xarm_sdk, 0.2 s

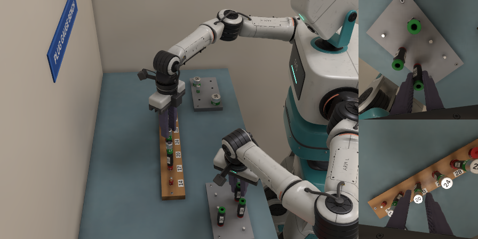R 529 61 136, 0 0 -100, -50 -86 0, 31. L 298 238 67, -12 -24 -96, 90 -44 0, 19. Base. Camera 416 1013 991, 6 -76 -65, -100 -8 0
right.set_servo_cartesian([529.2, 61.1, 136.1, 180.0, 0.3, -30.3])
right.set_gripper_position(206)
left.set_servo_cartesian([298.3, 237.7, 66.9, -179.8, 15.4, 63.7])
left.set_gripper_position(125)
base.move(0.0, 0.0, 0.0)

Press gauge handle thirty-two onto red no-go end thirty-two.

right.set_servo_cartesian([521.9, 52.8, 157.0, 180.1, 0.6, -30.3])
right.set_gripper_position(299)
left.set_servo_cartesian([302.4, 231.1, 85.4, -179.8, 15.4, 64.2])
left.set_gripper_position(62)
